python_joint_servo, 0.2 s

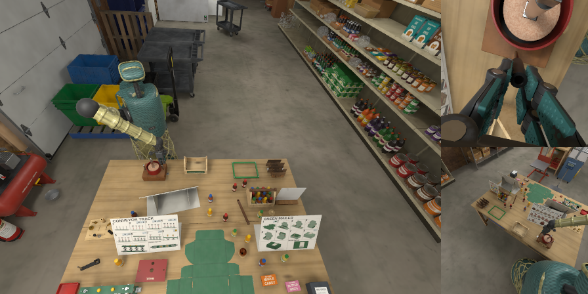R joints 141 16 37 131 -59 -40 15, 519 -46 201, -1 0 -100, -86 50 1, 17. Torso joints 704. Base. Camera 1564 -231 1518, -53 40 -75, 55 84 6
arm.servo_j([2.469, 0.287, 0.641, 2.283, -1.022, -0.699, 0.261])
arm.gripper.move(0.017)
torso.move(0.704)
base.move(0.000, 0.000, 0.000)

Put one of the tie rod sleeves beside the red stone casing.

arm.servo_j([2.464, 0.281, 0.635, 2.283, -1.029, -0.688, 0.267])
arm.gripper.move(0.008)
